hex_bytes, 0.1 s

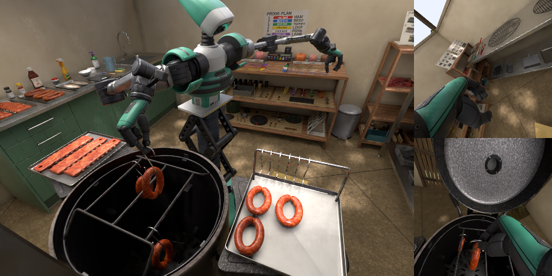R -195 340 461, 26 93 -25, -69 0 -72, 0, tips 12 43 124, 17 51 125, 6 46 63, -10 43 56, -22 42 51. L 671 373 1166, 13 98 14, -98 15 -16, 31, tips 15 -24 125, 24 -70 125, 7 -70 126, -10 -40 66, -22 -39 60. Base. Camera 1566, -3 56 83, 100 6 0

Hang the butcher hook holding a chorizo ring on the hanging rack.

78880092B7FB7FF814FFF800800800800800800800800800800800800800800800800800800800800800AE7800800800800800800800800800800800800800800800800800800
